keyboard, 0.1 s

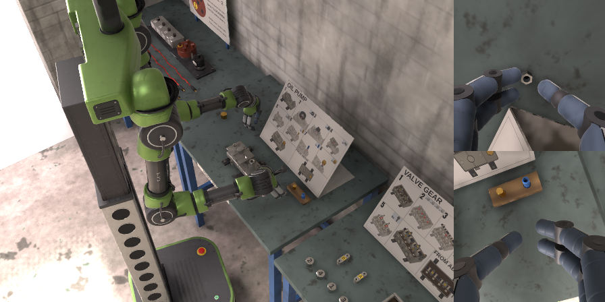R 82 1529 1156, 42 88 22, 33 8 -94, 14, tips 0 -16 146, 12 15 147, -12 15 147. L -4 1629 1609, 2 100 1, 63 -2 78, 18, tips 0 18 146, 12 -17 146, -12 -17 146. Base. Camera 2517, -6 75 66, 100 8 0

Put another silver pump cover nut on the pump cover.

L> f4 x1
